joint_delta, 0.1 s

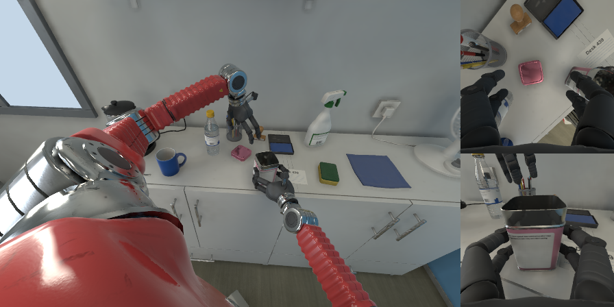R joints 37 -11 -70 58 61 -2 59, 496 338 53, 43 88 -17, 90 -44 -1, 67, tips 18 -43 146, 18 40 146, -18 40 146, -18 -43 146. L joints 33 61 -20 94 -116 90 -80, 522 496 145, 26 -3 -97, -5 -100 2, 107, tips 19 61 147, 18 -61 147, -18 -61 147, -18 61 146. Torso joints 529. Camera 73 63 599, 48 55 -68, 76 -65 0

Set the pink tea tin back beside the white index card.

R500500500499500500500485t500531493i500456485m500456484r500545486 L459524517592530476492501t500499500i500500500m500500500r500500500
